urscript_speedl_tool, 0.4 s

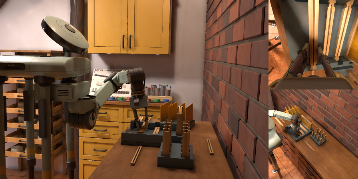R 46 339 1331, 15 99 -3, 97 -16 -17, 24. Base. Camera 411, 0 12 99, 100 -2 0

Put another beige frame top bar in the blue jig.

speedl(in_tool([0.000, -0.004, 0.025, 0.00, 0.00, 0.00]), a=5)
rq_move(255)
set_base([0.000, 0.000, 0.000])
